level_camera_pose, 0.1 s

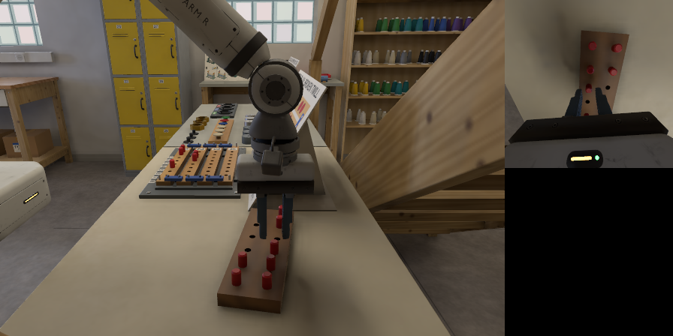R 33 282 476, 1 100 0, -100 1 2, 25. Camera 348, 0 35 94, 100 1 0
R508570369501600500400501502025

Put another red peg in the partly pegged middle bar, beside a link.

R508572369
